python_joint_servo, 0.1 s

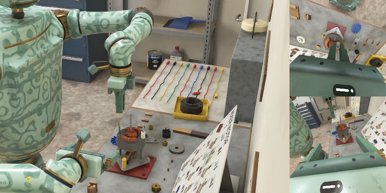R joints 61 72 -63 102 -50 75 -110, 432 -223 211, -4 95 -30, 100 4 0, 110. L joints 105 18 -90 108 132 -109 -50, 408 21 210, 0 0 -100, -9 100 0, 12. Torso joints 301. Base. Camera 818 -995 823, -27 84 -46, 95 32 2
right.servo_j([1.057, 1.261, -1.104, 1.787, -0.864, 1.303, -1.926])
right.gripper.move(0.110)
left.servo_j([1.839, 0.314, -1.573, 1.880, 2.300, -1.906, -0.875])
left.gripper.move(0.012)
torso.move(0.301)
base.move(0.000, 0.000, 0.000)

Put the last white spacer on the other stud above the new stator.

left.servo_j([1.815, 0.288, -1.559, 1.854, 2.288, -1.913, -0.936])
left.gripper.move(0.000)
